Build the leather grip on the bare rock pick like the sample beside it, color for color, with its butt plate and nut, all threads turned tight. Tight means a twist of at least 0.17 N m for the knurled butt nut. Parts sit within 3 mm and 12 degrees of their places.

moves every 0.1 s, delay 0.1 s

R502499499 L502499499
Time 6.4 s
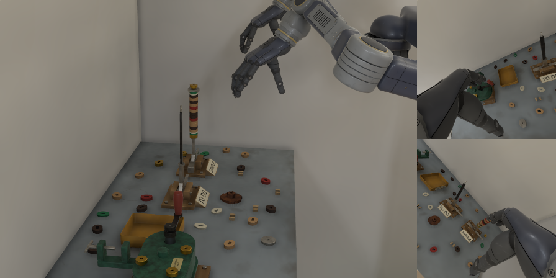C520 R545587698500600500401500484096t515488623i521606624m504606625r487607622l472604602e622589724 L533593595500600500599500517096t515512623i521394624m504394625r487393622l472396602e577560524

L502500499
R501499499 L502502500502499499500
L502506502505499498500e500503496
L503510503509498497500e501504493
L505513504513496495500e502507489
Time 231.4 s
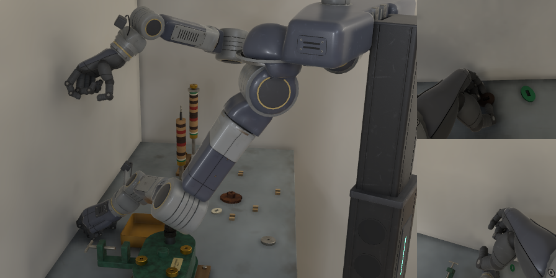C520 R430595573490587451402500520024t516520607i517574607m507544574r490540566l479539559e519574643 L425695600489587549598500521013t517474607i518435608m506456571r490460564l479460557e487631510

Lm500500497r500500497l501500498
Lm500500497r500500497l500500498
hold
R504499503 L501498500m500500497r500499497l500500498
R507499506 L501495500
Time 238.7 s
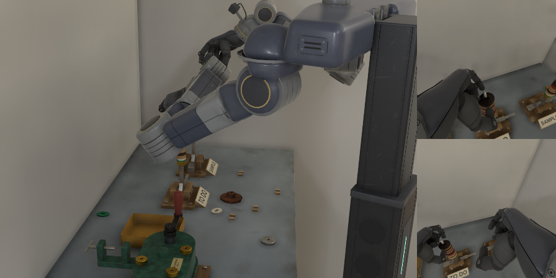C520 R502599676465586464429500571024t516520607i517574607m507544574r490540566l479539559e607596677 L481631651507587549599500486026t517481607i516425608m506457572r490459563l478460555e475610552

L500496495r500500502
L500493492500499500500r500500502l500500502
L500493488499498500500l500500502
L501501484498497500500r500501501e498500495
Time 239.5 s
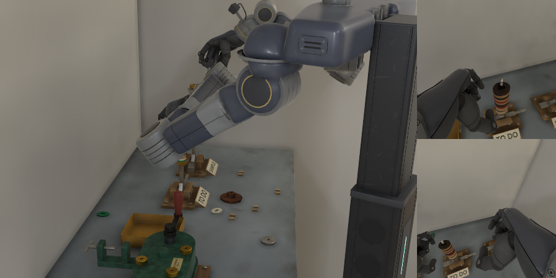C520 R502599676465586464429500571024t516520607i517574607m507544574r490540566l479539559e607596677 L482637640501589546600500498030t516484607i516422608m506457574r490460566l478461559e475613549

L518543482494484500500e520517507
L521544484494483499500e523516511
L522544486495483499500e525516512
L523544486495483499500e526515512
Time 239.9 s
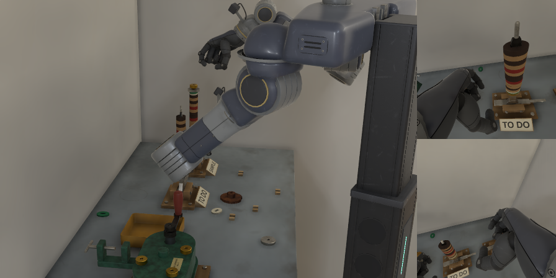C520 R503599676465586464429500571024t516520607i517574607m507544574r490540566l479539559e607596677 L491659632491593536597500526030t516484607i516422608m506457574r490460566l479461559e487623552

L525543486495484498500e527512513
L527542488495486498500e527510513
L528540490495488498500e527509513
L528535492496491498500e524506512
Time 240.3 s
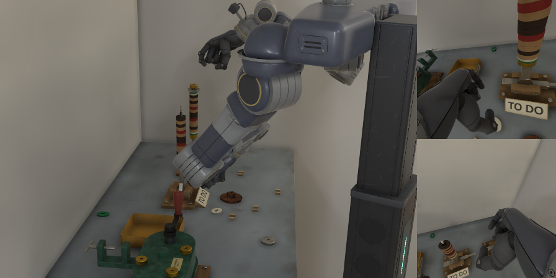C520 R502599676465586464429500571024t516520607i517574607m507544574r490540566l479539559e607596677 L502678626486595526589500546030t516484607i516422608m506457574r490460566l479461559e499628557

L525528494497494498500
L518520495498496498500
L511511496499498498500
L505504498500499499500
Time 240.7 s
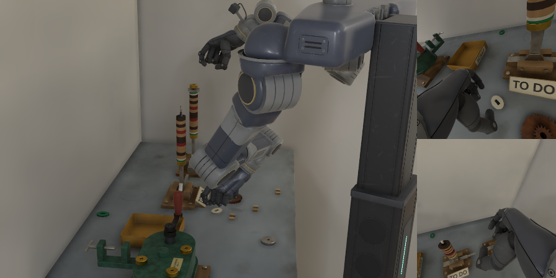C520 R503599676465586464429500571024t516520607i517574607m507544574r490540566l479539559e606596677 L511688624486597522585500552030t516484607i516422608m506457574r490460566l479461559e506629560

L502501499
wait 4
L500499499
hold
hold
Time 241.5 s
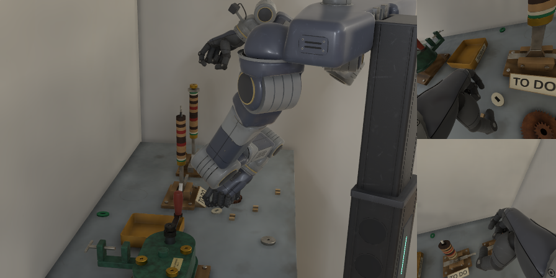C520 R502599676465586464429500571024t516520607i517574607m507544574r490540566l479539559e606596677 L511688624487597522585500553030t516484607i516422608m506457574r490460566l479461559e506629560

L499502501
L498505502
L496508504500501500500
L495511505
L495512505
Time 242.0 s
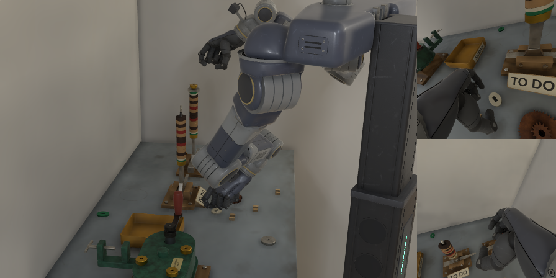C520 R502599676465586464429500571024t516520607i517574607m507544574r490540566l479539559e606596677 L510691626487597522585500552030t516484607i516422608m506457574r490460566l479461559e507629562

L497510504
L498507503
L499504501
hold
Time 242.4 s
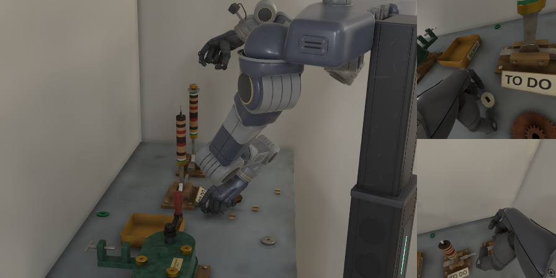C520 R502599676465586464429500571024t516520607i517574607m507544574r490540566l479539559e606596677 L508695628487597522585500552030t516484607i516422608m506457574r490460566l479461559e508628563

hold
Lt501497500i500504500
Lt501495500i500505500
Li500505500
Lt501496500i501505500
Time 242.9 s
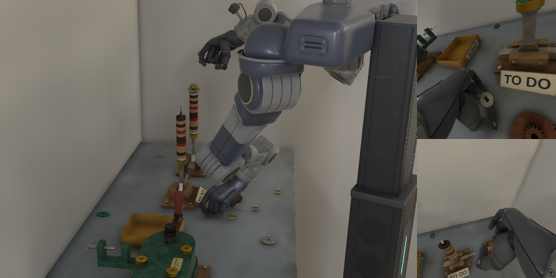C520 R502599676465586464429500571024t516520607i517574607m507544574r490540566l479539559e606596677 L508696628487597522586500552025t516480607i516426608m506457574r490460566l479461559e508628563

Li500505500
L500500499i500505500
Lt500499499i501505500
Li500501500
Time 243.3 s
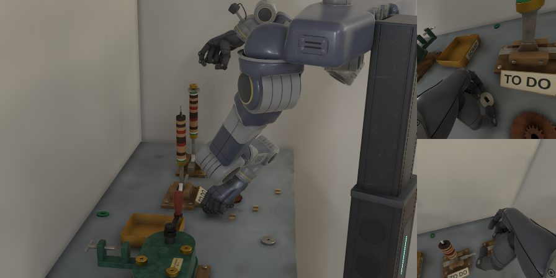C520 R502599676465586464429500571024t516520607i517574607m507544574r490540566l479539559e606596677 L508696628487597522586500552019t517478607i517432608m506457574r490460566l479461559e508628563

Lt499498499i500502499
Lt500496499i501504498m500500497r500500497l500500498
Lt500495498i501506497l501500497
Lt500495498m500500497r500500497
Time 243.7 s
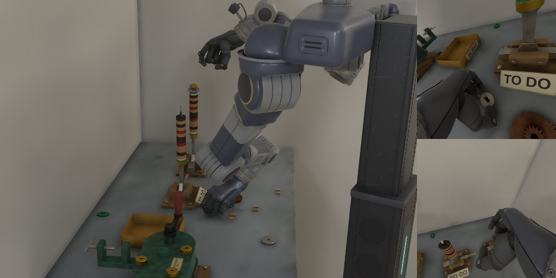C520 R502599676465586464429500571024t516520607i517574607m507544574r490540566l479539559e606596677 L508696628487597522586500552018t517477607i517431608m506456572r490460564l479461558e508628563

Lt500494498i501508497m500500497r500500497l501499498
Lm500500497l501499498
Lm500500497r500500497l500500498
Lm500500497r500499497l500500498
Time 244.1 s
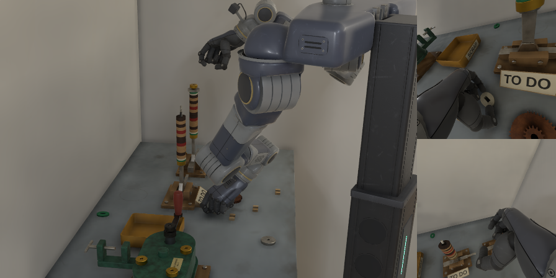C520 R502599676465586464429500571024t516520607i517574607m507544574r490540566l479539559e606596677 L508696628487597522586500552018t518477607i517431608m507456568r490460561l479460555e508628563

L501497499
L501494499m500500497r500499497l500499498
L500489499
L501485498500501500500
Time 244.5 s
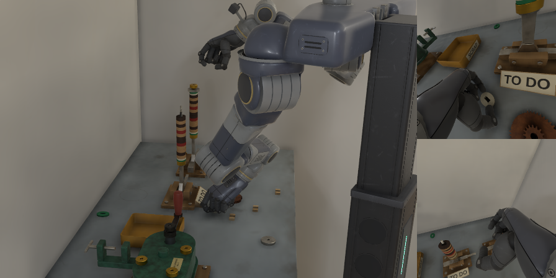C520 R502599676465586464429500571024t516520607i517574607m507544574r490540566l479539559e606596677 L508695628487597522586500552018t518477607i517432608m507456566r490459558l478460553e508628563

L506483498500502500500m500499498r500499499l500499499
L513484497500503500500
L524488496500505500500e502499503
L534494494500507500500t499494498r500498499e507500504
